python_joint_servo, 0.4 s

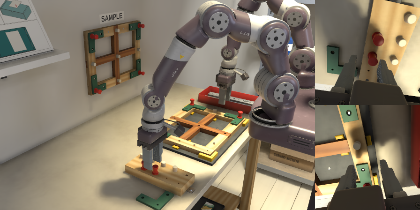R joints -7 19 23 123 1 15 7, 347 -150 87, 0 0 -100, 0 -100 0, 46. L joints 40 17 46 88 1 30 -41, 342 424 70, 0 -1 -100, 0 -100 1, 41. Torso joints 708. Base. Camera -147 1135 647, 51 -76 -40, -83 -56 2
right.servo_j([-0.130, 0.335, 0.405, 2.143, 0.011, 0.256, 0.118])
right.gripper.move(0.046)
left.servo_j([0.701, 0.303, 0.796, 1.529, 0.012, 0.523, -0.713])
left.gripper.move(0.041)
torso.move(0.708)
base.move(0.000, 0.000, 0.000)

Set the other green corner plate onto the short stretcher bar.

right.servo_j([-0.131, 0.337, 0.405, 2.141, 0.008, 0.257, 0.121])
left.servo_j([0.916, 0.422, 0.755, 1.416, -0.001, 0.552, -0.918])
